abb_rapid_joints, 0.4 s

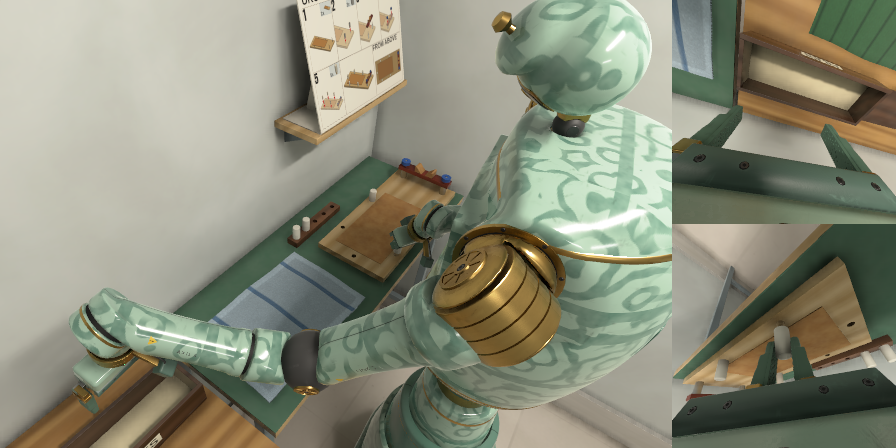R joints -16 31 -31 126 16 -103 109, 284 -264 67, 43 -30 -85, 57 82 0, 19. L joints 38 5 28 81 40 -126 16, 530 418 179, 26 -1 -97, 0 100 -1, 110. Torso joints 448. Base. Camera 67 578 882, 33 -67 -67, -87 -49 6
T_ROB_R: MoveAbsJ [-15.8,30.6,-31.3,125.8,15.9,-103.1,108.7], vmax, fine, tool0;
T_ROB_R: g_MoveTo 19.5;
T_ROB_L: MoveAbsJ [38.2,4.9,28.1,80.7,39.5,-126.3,15.6], vmax, fine, tool0;
T_ROB_L: g_MoveTo 110.0;
Set_torso [447.6];
Set_base [0.0,0.0,0.0];

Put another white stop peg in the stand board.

T_ROB_R: MoveAbsJ [-15.5,30.9,-31.0,125.4,16.6,-102.6,108.4], vmax, fine, tool0;
T_ROB_R: g_MoveTo 0.0;
T_ROB_L: MoveAbsJ [38.2,4.9,28.1,80.6,39.5,-126.2,15.6], vmax, fine, tool0;
